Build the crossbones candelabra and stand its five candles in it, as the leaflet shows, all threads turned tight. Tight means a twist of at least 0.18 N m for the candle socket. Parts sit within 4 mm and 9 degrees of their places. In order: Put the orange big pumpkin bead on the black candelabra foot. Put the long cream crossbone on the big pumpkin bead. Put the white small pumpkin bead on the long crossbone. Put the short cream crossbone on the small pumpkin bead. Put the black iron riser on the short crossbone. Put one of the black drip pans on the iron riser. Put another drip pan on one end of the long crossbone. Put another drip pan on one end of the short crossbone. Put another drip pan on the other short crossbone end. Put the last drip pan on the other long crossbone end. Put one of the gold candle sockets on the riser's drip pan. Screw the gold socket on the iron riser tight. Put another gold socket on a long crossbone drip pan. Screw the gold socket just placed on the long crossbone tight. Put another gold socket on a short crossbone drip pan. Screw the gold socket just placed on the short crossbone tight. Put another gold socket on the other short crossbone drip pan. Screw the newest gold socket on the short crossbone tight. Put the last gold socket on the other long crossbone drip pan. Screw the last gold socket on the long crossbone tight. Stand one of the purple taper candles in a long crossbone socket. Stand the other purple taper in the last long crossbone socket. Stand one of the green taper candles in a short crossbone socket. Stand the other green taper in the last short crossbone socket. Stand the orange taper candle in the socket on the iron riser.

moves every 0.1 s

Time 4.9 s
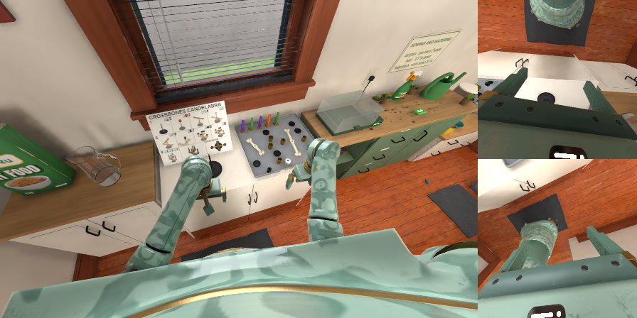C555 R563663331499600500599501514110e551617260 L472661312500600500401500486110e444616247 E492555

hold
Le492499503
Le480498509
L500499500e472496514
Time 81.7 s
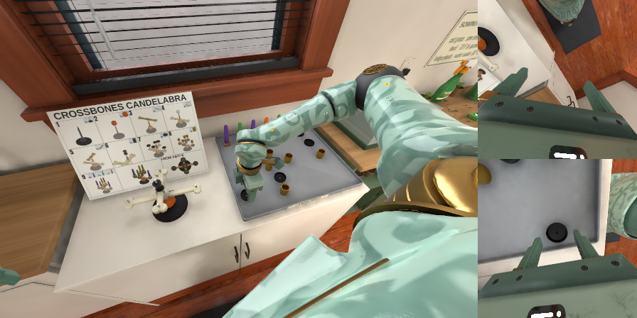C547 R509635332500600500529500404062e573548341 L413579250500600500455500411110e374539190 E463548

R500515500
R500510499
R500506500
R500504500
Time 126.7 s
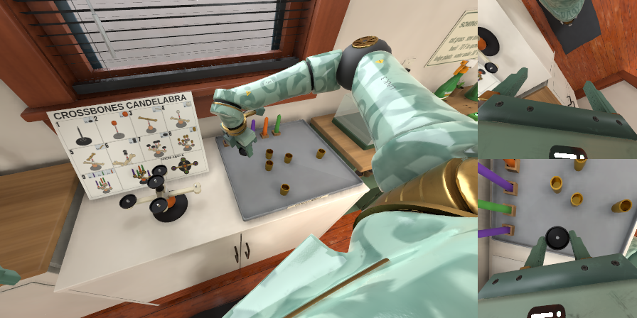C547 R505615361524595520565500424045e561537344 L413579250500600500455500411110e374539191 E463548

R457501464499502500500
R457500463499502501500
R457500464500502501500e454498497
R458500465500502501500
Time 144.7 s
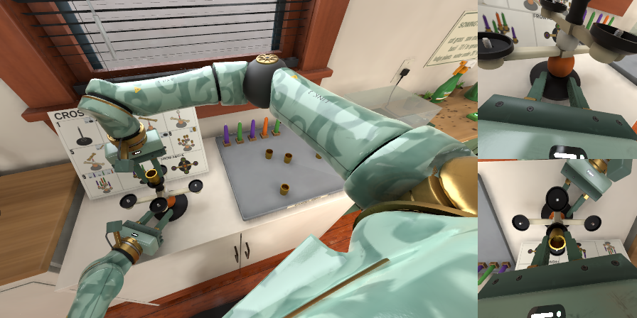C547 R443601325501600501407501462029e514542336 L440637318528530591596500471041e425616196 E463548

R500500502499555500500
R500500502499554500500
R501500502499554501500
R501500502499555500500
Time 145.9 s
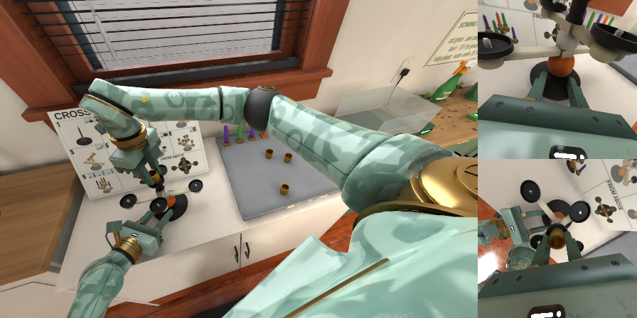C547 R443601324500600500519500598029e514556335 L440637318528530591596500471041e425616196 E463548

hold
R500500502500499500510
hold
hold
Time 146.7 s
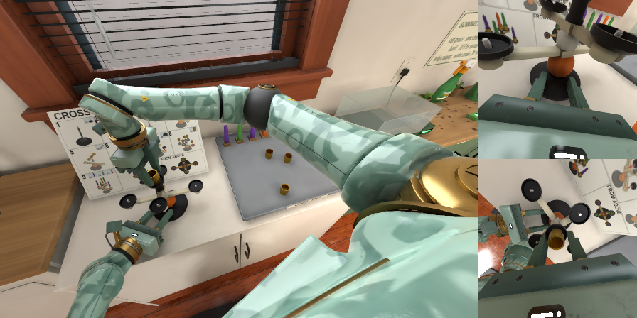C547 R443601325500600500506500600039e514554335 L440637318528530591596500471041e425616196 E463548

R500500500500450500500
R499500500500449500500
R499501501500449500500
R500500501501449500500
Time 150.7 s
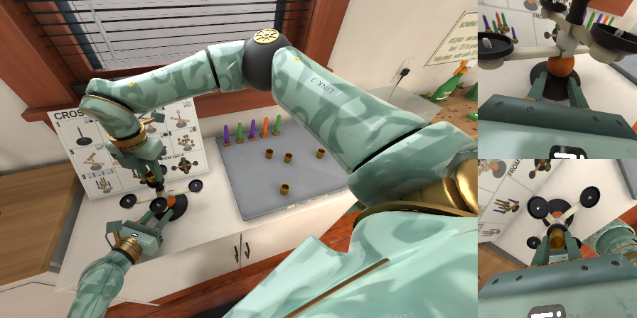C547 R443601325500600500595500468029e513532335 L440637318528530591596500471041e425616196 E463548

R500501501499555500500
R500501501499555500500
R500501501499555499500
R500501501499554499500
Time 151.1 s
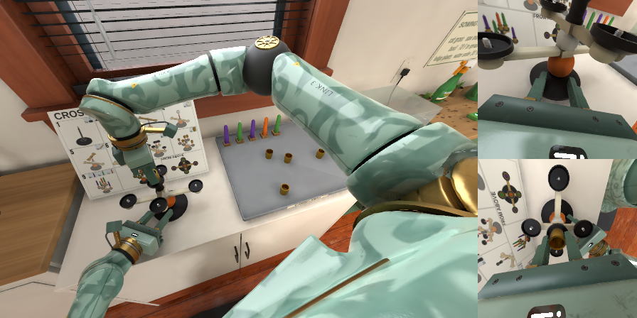C547 R443601325500600500540500408029e513535336 L440637318528530591596500471041e425616196 E463548

R500501501500554499500
R500500501499555500500
R500500501499555500500
R500500501499554499500
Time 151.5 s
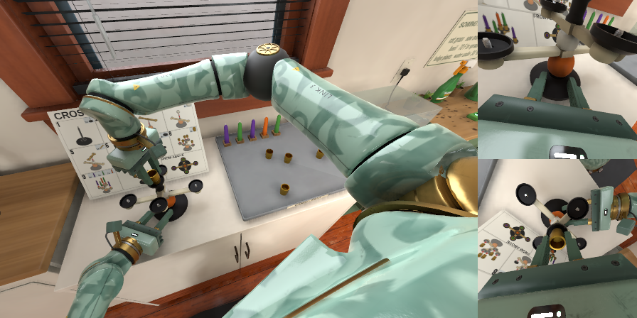C547 R443601325500600500459500409029e514538336 L440637318528530591596500471041e425616196 E463548

R500500501499554499500
R500500501499555500500e501512501
R500500501499555500500
R500500501499555500500
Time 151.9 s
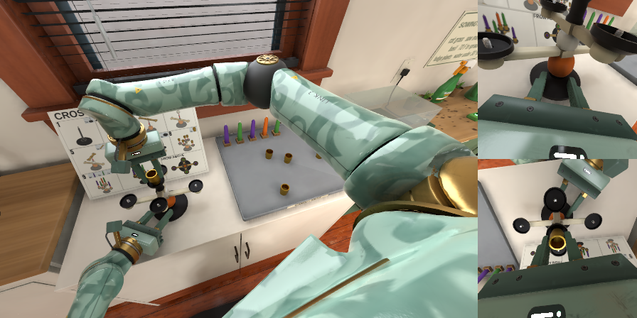C547 R443601325501600500405501469029e514542336 L440637318528530591596500471041e425616196 E463548

R500500501499554500500
R500500501499554500500
R500500501499555500500
R500500501499555500500
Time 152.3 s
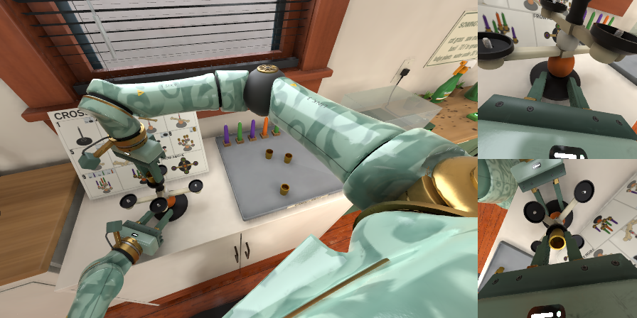C547 R443601325500600500413500549029e514546336 L440637318528530591596500471041e425616196 E463548

R500500502499554500500
R500500502500554500500
R500500502500555500500
R500500502499555500500
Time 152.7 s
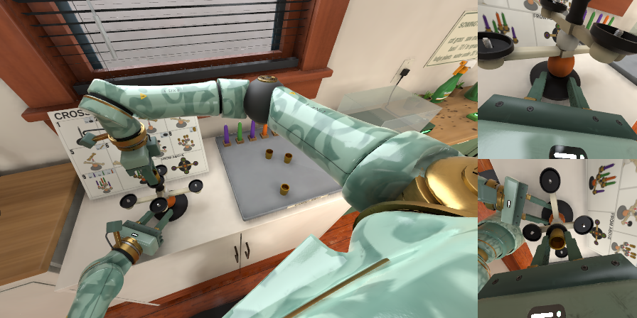C547 R443601325500600500467500595029e514551336 L440637318528530591596500471041e425616196 E463548

R500500502499550500500
R500500502499531500500
R500500502500511500500
hold
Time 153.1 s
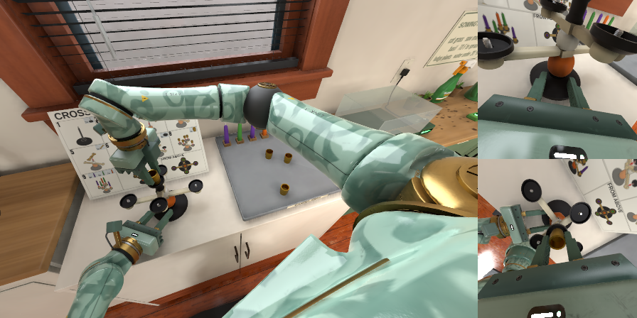C547 R443601325500600500516500599029e514554336 L440637318528530591596500471041e425616196 E463548

hold
R500500502500500500510
hold
hold
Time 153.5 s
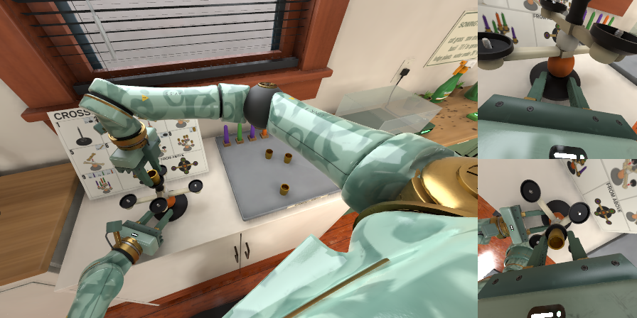C547 R443601325500600500516500599039e514554335 L440637318528530591596500471041e425616196 E463548

hold
R500500500500496500500e499503500
R500500500500478500500
R500501501500459500500
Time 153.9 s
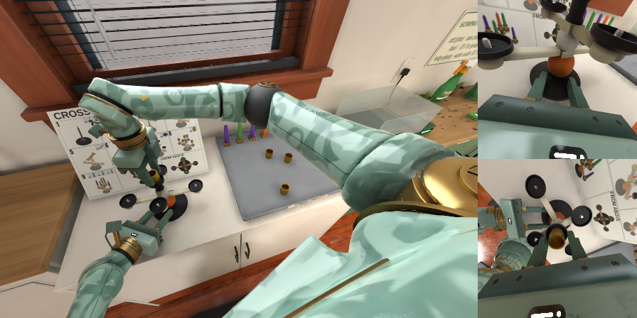C547 R443601324500600500502500600039e514554336 L440636318528530591596500471041e425616196 E463548

R500500501500451500500
R500500500500449500500
R499500500501449500500
R499500501501449500500
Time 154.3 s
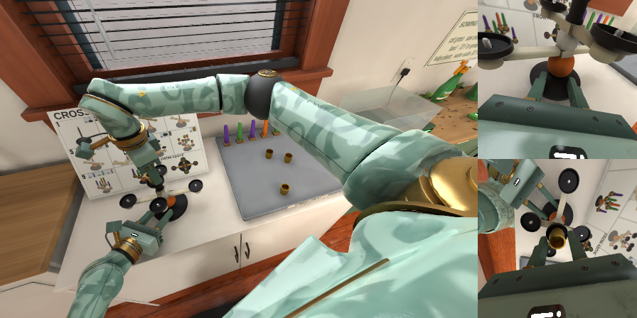C547 R443601325500600500432500574039e514548336 L440636318528530591596500471041e425616196 E463548

R499500501500449500500
R500500500500449500500
R500500500500449501500
R500500501500450501500
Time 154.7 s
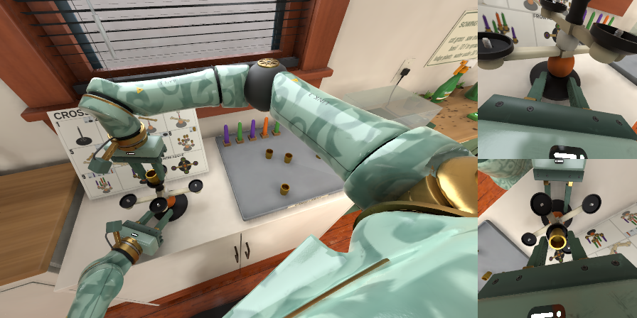C547 R443601325500600500400500495039e514544337 L440636318528530591596500471041e425616196 E463548

R500501501500450500500
R500500501500449500500
R500500500500449500500
R500500500501449501500
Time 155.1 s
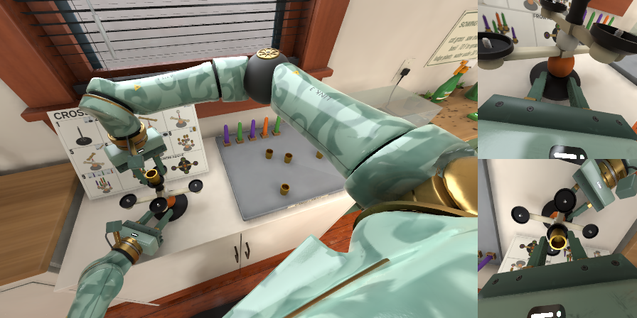C547 R443601325500600500432500427039e514540336 L440636318528530591596500471041e425616196 E463548

R499500500501449501500
R499500501500450500500
R500500501500450500500
R500501501500449500500
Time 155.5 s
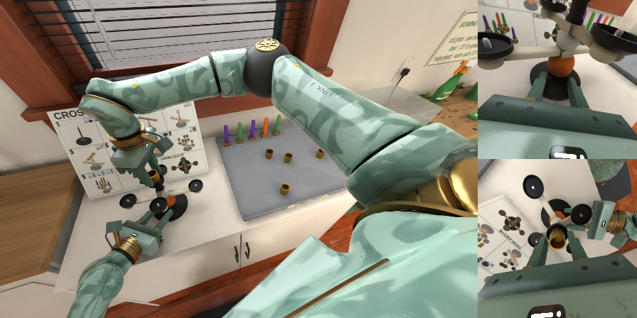C547 R443601325500600500503500400039e514536336 L440636318528530591596500471041e425616196 E463548

R500500501500449500500
R499500501500449501500
R500500501500449501500
R500500501501449500500
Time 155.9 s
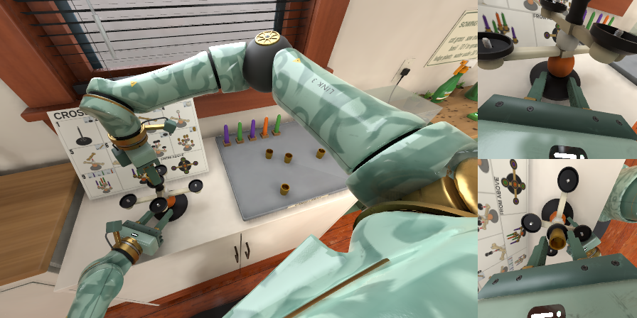C547 R443601325500600500572500431039e513533335 L440636318528530591596500471041e425616196 E463548

R500501500501450500500
R499501500500450500500
R500500501500449500500
R500500501500449500500
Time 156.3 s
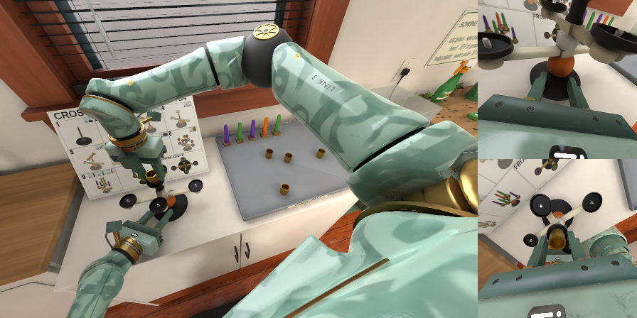C547 R443601325500600500600500501039e513531335 L440636318528530591596500471041e425616196 E463548

R500500500500449500500
R500500501500453500500
R500500501500471500500
R499501501500490500500
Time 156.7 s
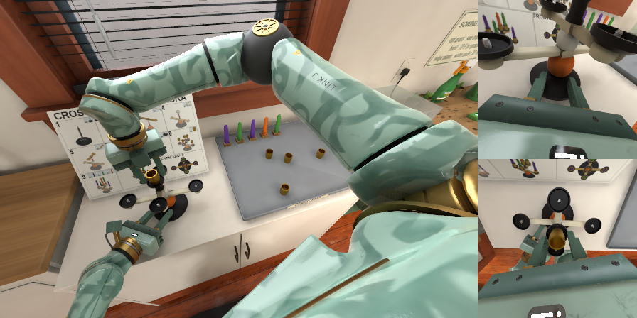C547 R443601325500600500585500553039e512529334 L440636318528530591596500471041e425616196 E463548

hold
R500500500500500500500
hold
R500500501
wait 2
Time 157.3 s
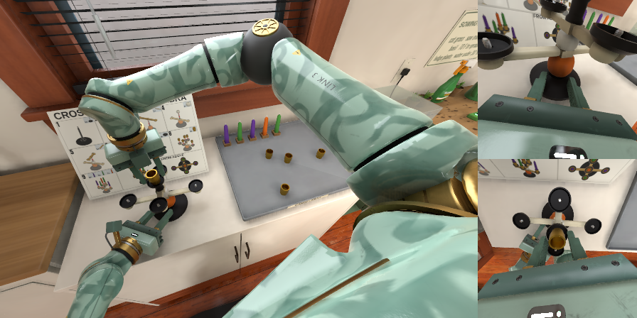C547 R443601325500600500585500553039e512529334 L440636318528530591596500471041e425616196 E463548

R500501501
hold
R500501501
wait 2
R500500501500500500461
hold
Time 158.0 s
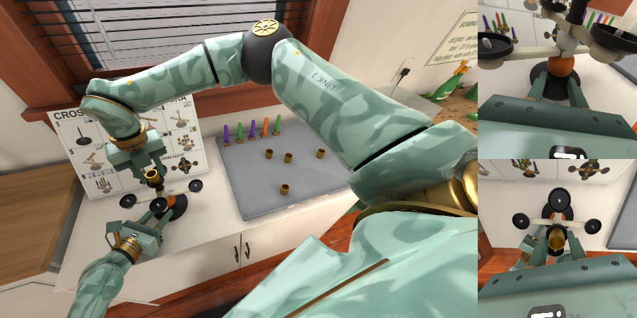C547 R443601325500600500585500553029e512529334 L440636318528530591596500471041e425616196 E463548

R499501501
R500501501
R500501501500504500500
R500501501500523500500e502506502
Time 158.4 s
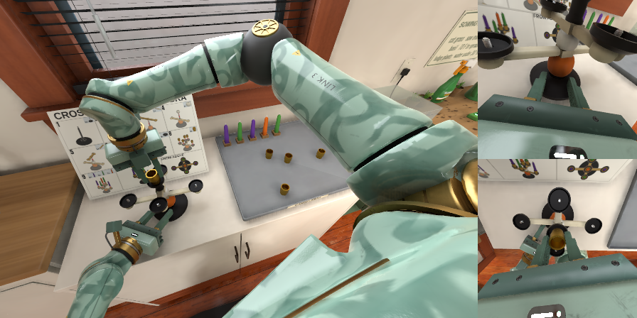C547 R443601325500600500588500547029e512529334 L440636318528530591596500471041e425616196 E463548

R500501501499544500500
R500501501499553500500
R500501501499554500500
R500501501499555500500
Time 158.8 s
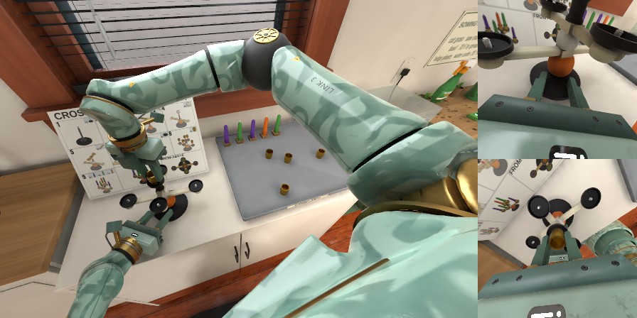C547 R443601325500600500596500471029e513532335 L440637318528530591596500471041e425616196 E463548

R500501501499555500500
R500501501499554500500
R500501501499555499500
R500501501499555499500
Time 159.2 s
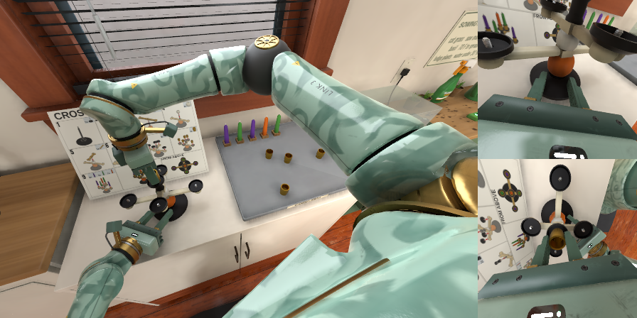C547 R443601325500600500551500414029e513535336 L440637318528530591596500471041e425616196 E463548

R500501501499554500500
R500501501499555500500
R500501501499555499500
R500500501499554499500
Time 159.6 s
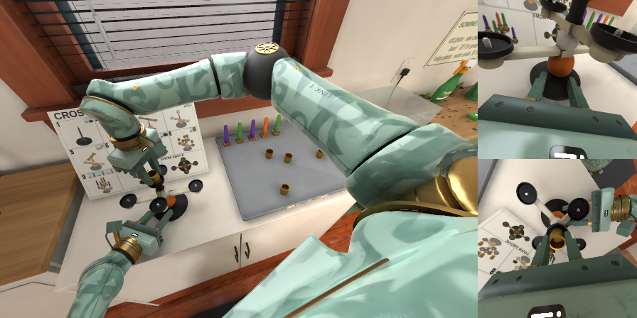C547 R443601325500600500471500404029e513537336 L440637318528530591596500471041e425616196 E463548

R500500501499554500500e500512501
R500500502499555500500
R500500502499555500500
R500500502499555500500
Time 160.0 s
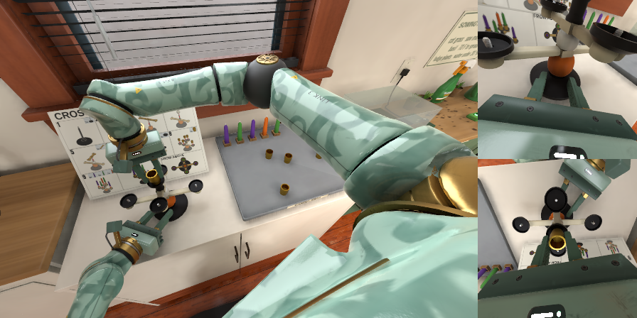C547 R443602325501600500406501466029e514542336 L440637318528530591596500471041e425616196 E463548

R500500502499555500500
R500500502500554500500
R500500502500554500500
R500500502500555500500
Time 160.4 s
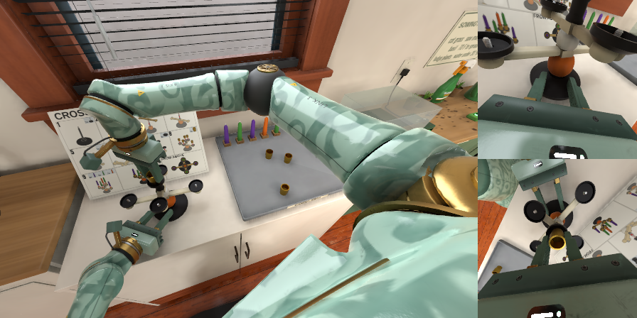C547 R443602325500600500412500547029e514546336 L440637318528530591596500471041e425616196 E463548

R500500502499555500500
R500500502499554500500
R500500502499554500500
R500500502500555500500
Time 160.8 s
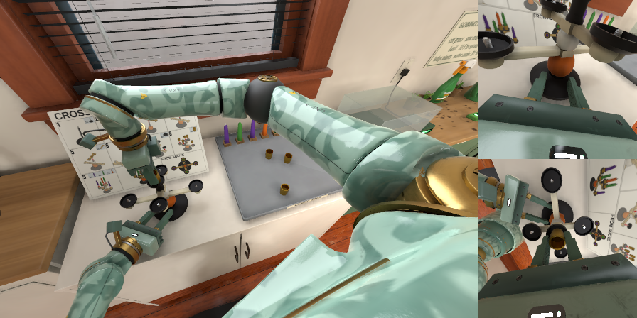C547 R443602325500600500475500597029e514551336 L440637318528530591596500471041e425616196 E463548

R500500502500551500500
R500500502499532500500
hold
hold
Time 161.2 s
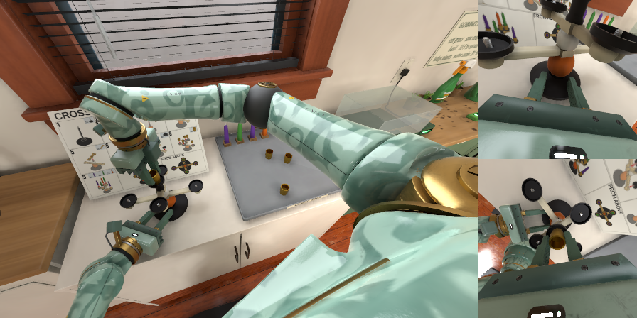C547 R443602325500600500513500599029e514554336 L440637318528530591596500471041e425616196 E463548

hold
R500500502500500500510
hold
hold
hold
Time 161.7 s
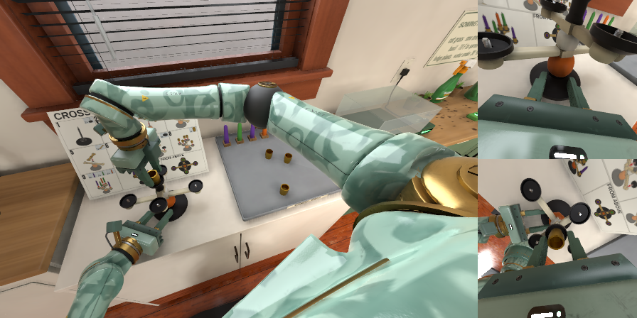C547 R443602325500600500514500599039e514554336 L440637318528530591596500471041e425616196 E463548

R499500500500487500500
R499500500500465500500
R500500501500451500500
R500501501500447500500
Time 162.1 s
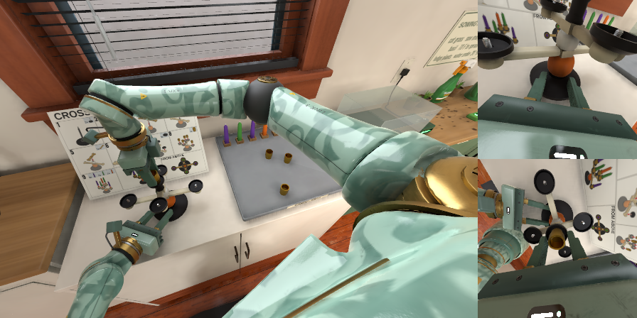C547 R443602325500600500470500595039e514551336 L440637318528530591596500471041e425616196 E463548

R500501500500446500500e500492501
R500500500501446501500
R500500501501446501500
R499500501500446500500
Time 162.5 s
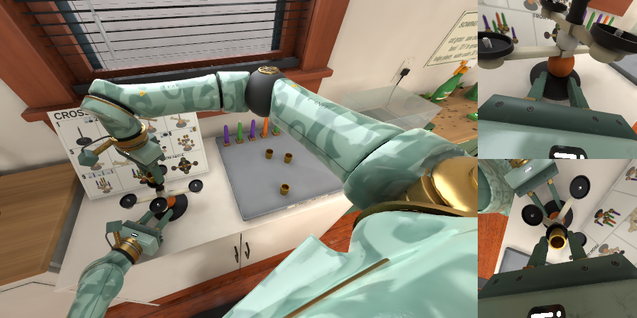C547 R443602325500600500410500543039e514546337 L440637318528530591596500471041e425616196 E463548

R499500500500447500500
R500500500500447500500
R500500501501446500500
R499500501501446501500
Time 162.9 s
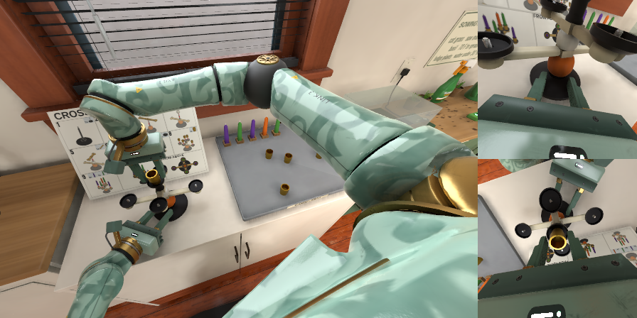C547 R443601325500600500407500463039e514541336 L440637318528530591596500471041e425616196 E463548

R500501500500446501500
R500500501500446500500
R500500501500447500500
R499500500500447500500
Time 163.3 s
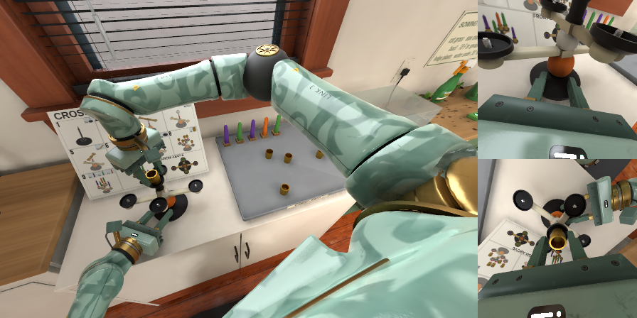C547 R443601325500600500463500407039e514538336 L440637318528530591596500471041e425616196 E463548

R500501500501446500500
R500500501501446501500
R500500501500446501500
R500500501500446500500
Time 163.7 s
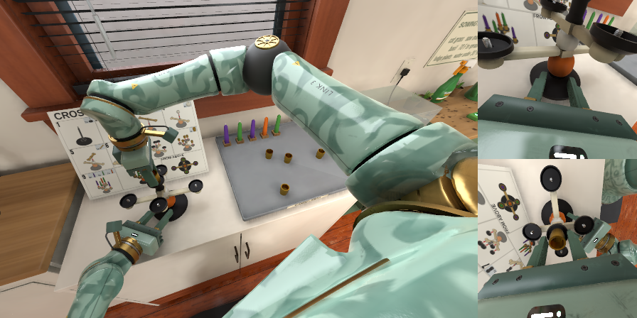C547 R443601325500600500534500406039e513534336 L440637318528530591596500471041e425616196 E463548

R499500501500446500500
R500500501500447500500
R500500501500447500500
R500500500500446500500
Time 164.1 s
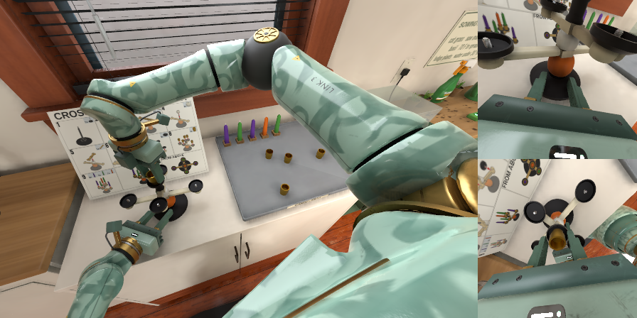C547 R443601325500600500595499470039e513532335 L440637318528530591596500471041e425616196 E463548

R499501500501446501500
R499501500501446501500
R500500501500446500500
R500500501500446500500
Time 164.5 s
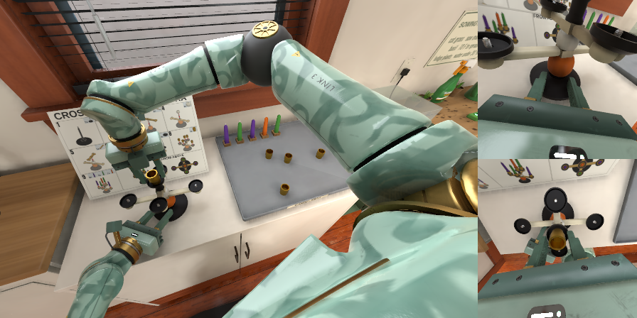C547 R443601325500600500587500549039e512529334 L440637318528530591596500471041e425616196 E463548

R500500501500459500500
R500501501500481500500
R500501501500495500500
hold
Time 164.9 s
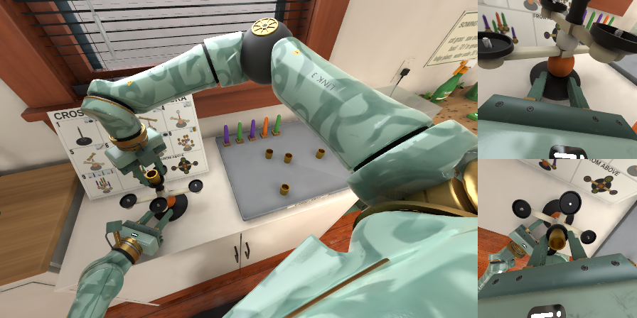C547 R443602325500600500562500578039e512529334 L440637318528530591596500471041e425616196 E463548

hold
R500500500500500500461
hold
hold
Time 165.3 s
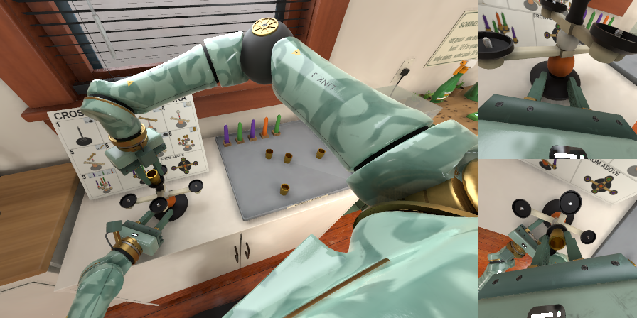C547 R443602325500600500562500578029e512529334 L440637318528530591596500471041e425616196 E463548

hold
R499500501500512500500e500505501
R499500501500533500500
R500500501499547500500
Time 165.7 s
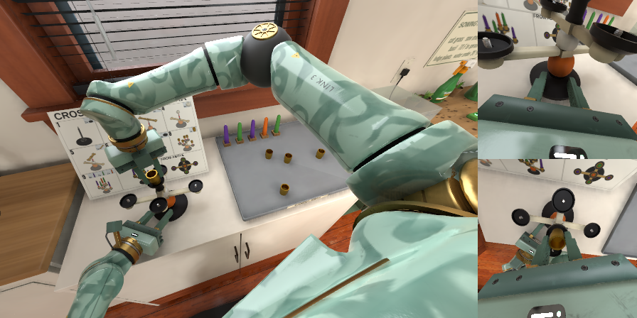C547 R443602325500600500584500554029e512530334 L440637318528530591596500471041e425616196 E463548

R500500501499551500500
R500500501499551500500
R500500501499551500500
R500500501499552500500
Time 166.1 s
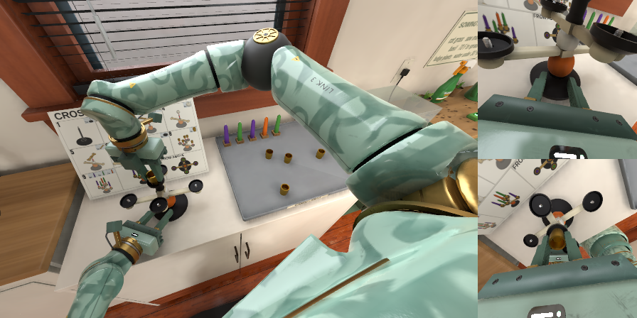C547 R443602325500600500598500479029e513532335 L440637318528530591596500471041e425616196 E463548

R500500501499552500500
R500500501499551500500
R500500501500551499500
R500500501500551499500
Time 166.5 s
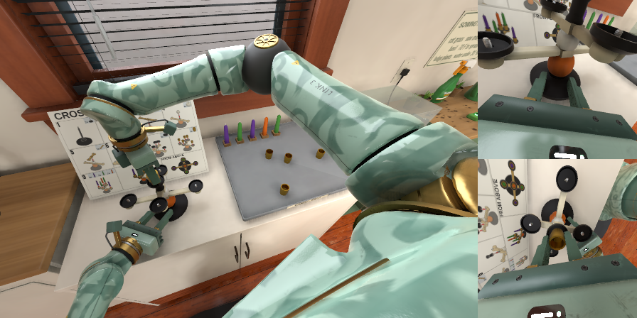C547 R443602325500600500555500416029e513534335 L440637318528530591596500471041e425616196 E463548

R500500501499551500500
R500500501499552500500
R500500501499552500500
R500500501499552499500
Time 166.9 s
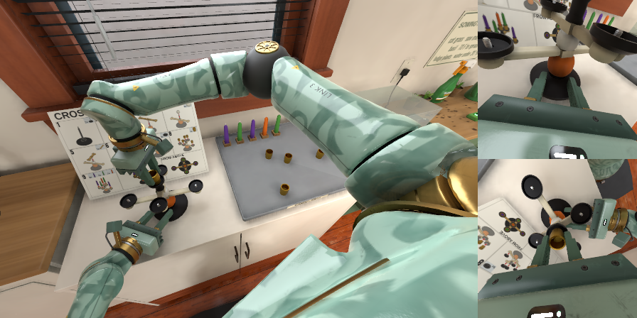C547 R443602325500600500480500402029e513537336 L440637318528530591596500471041e425616196 E463548

R500500501499551499500
R500500501499551500500
R500500501499552500500e502511502
R500500501499552500500
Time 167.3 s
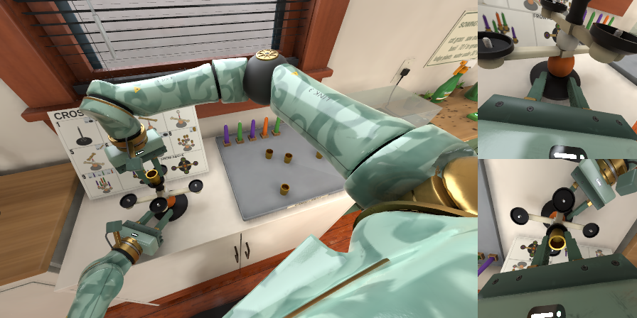C547 R443602325501600500417501444029e514540336 L440636318528530591596500471041e425616196 E463548

R500500501499552500500
R500500501499552500500
R500500501499552500500
R500500501499552500500
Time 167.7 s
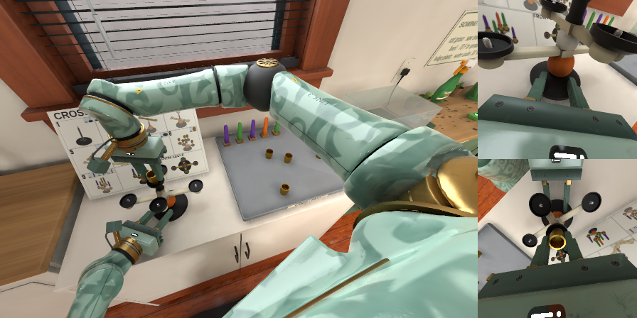C547 R443601325501600500402501519030e514544336 L440636318528530591596500471041e425616196 E463548

R500500501500552500500
R500501500500551500500
R499501500500552500500
R499501501499541500500
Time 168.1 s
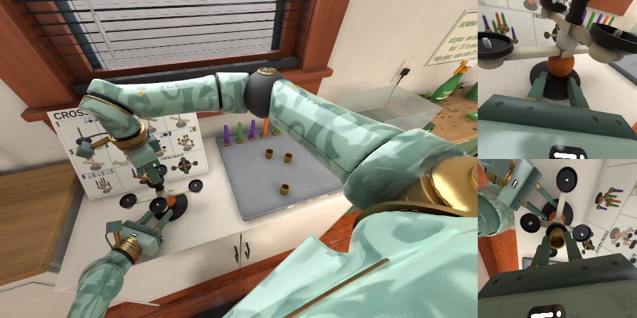C547 R443601325501600500442500581029e514547336 L440636318528530591596500471041e425616196 E463548

R499501501499520501500
hold
hold
hold
hold
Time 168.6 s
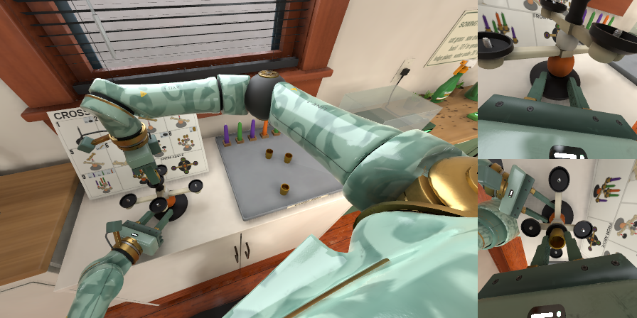C547 R443601325500600499450500587029e514549336 L440636318528530591596500471041e425616196 E463548

R499501501500517500500
R499501501500530499500
R499500501500522499500
R499500501500508500500 L500509500
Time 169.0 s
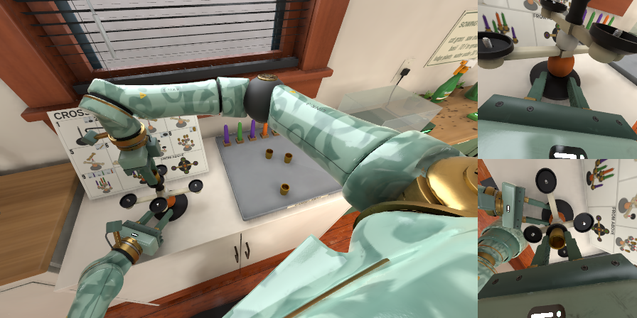C547 R443601325501600500478500597029e514550336 L440636318528530591596500471041e425616196 E463548

hold
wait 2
R500501501500500500518
hold
hold
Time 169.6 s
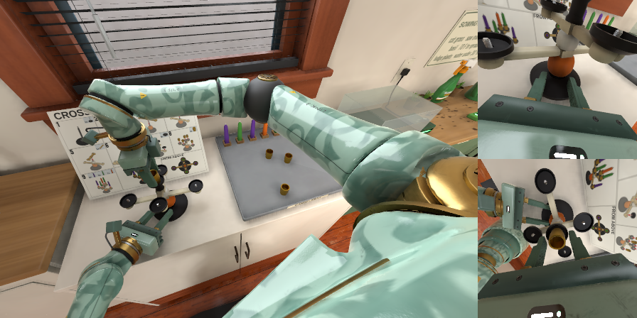C547 R443601325501600500478500598047e514550336 L440636318528530591596500471041e425616196 E463548

R500500501
R500495501
R500488501
R503482501500497500500
